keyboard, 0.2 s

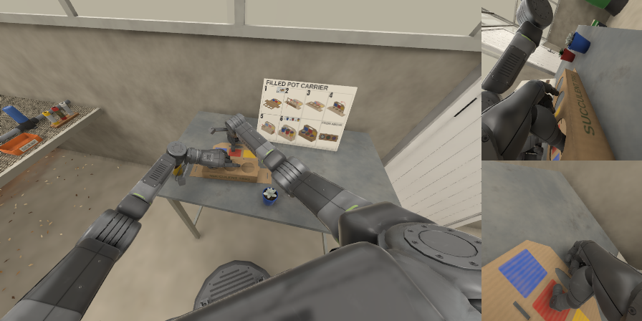R -46 596 609, 2 100 -9, -17 9 98, 30, tips 16 16 107, 16 78 108, 6 44 74, -10 40 66, -19 34 60. L -60 561 445, 44 81 39, -89 38 24, 71, tips 11 12 122, 13 -104 124, 6 -43 74, -10 -40 66, -21 -39 60. Base. Head -19 49. Camera 595, 0 76 65, 100 0 0

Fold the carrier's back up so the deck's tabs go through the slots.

R> r1 s7
